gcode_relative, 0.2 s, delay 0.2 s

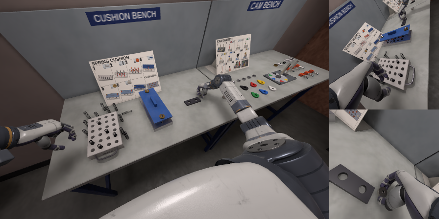R 582 -550 15, 0 0 -100, 100 0 0, 25, tips 15 28 124, 24 67 125, 7 67 125, -10 40 64, -21 40 57. L 434 232 193, -1 0 -100, -70 71 0, 25, tips 15 -27 124, 24 -67 125, 6 -67 126, -10 -40 66, -21 -39 59. Base. Camera 120 -32 587, 59 -27 -76, -41 -91 0

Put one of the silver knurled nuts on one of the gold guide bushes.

T1 G91 G1 X10.3 Y30.5 Z24.0 A0.0 B0.0 C0.0 S9.5
T1 M100 (ring) 0.0 0.0 -1.8
T1 M100 (little) -0.4 -0.7 -0.9
T2 G91 G1 X0.0 Y0.0 Z0.0 A0.0 B0.0 C0.0 S25.6
